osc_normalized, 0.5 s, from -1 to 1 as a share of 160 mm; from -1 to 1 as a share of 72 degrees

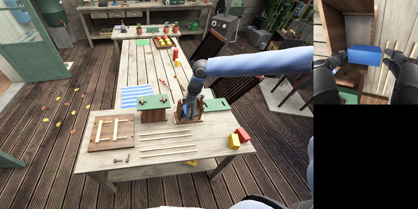R 724 -286 135, 16 0 -99, -99 0 -16, 107, tips 0 -66 176, 15 64 178, -15 63 178. Base. Camera 137 -16 861, 67 -7 -73, -11 -99 0

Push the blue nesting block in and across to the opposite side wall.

[0.029, -0.006, 0.127, 0.000, -0.215, 0.000, -0.40, 0.000, 0.000, 0.000, 0.000, 0.000, 0.000, 0.000, 0.000, 0.000, 0.000, 0.000, 0.000]
